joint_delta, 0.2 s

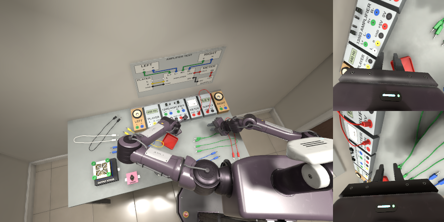R joints 46 26 -79 94 -40 -33 -10, 451 75 915, 28 47 -84, -62 -58 -53, 27. L joints 76 72 -116 110 -30 -26 -121, 453 316 915, 40 -4 -92, -76 -57 -30, 27. Torso joints 874. Base. Camera -19 360 2067, 45 1 -89, 2 -100 0

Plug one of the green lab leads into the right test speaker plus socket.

R461419562420406512672500 L555476515455310585461500 B500500500
